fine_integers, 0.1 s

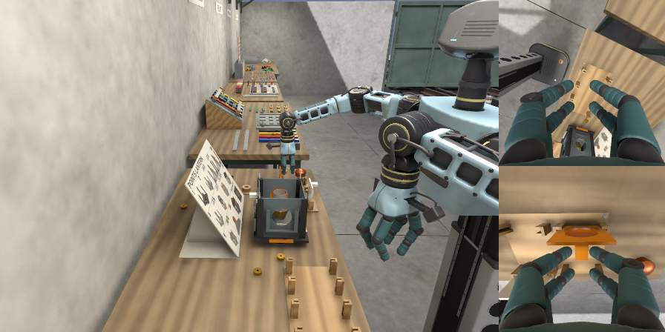R 435 -517 100, -5 0 -100, 0 -100 0, 23, tips 19 -21 130, 19 18 130, -19 19 130, -19 -19 130. L 325 291 296, 0 0 -100, 93 37 0, 22, tips 19 19 131, 19 -19 131, -19 -19 131, -19 19 131. Base. Camera 569 807 676, 2 -92 -39, -100 -3 0
43502,-51658,10024,31403,-47,-863,2318,1863,-2099,12994,1857,1839,12970,-1857,1899,12966,-1857,-1896,12964,32484,29137,29624,-17562,-26002,11,2160,1854,1859,13142,1857,-1921,13083,-1857,-1926,13106,-1857,1908,13087,0,0,0

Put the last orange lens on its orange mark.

43490,-51591,9481,31414,-41,-676,2651,1863,-2184,13094,1857,2246,13070,-1857,2206,13066,-1857,-2203,13063,32458,29117,29636,-17567,-26007,26,2199,1854,1854,13145,1857,-1921,13091,-1857,-1958,13105,-1857,1982,13091,10,-22,0
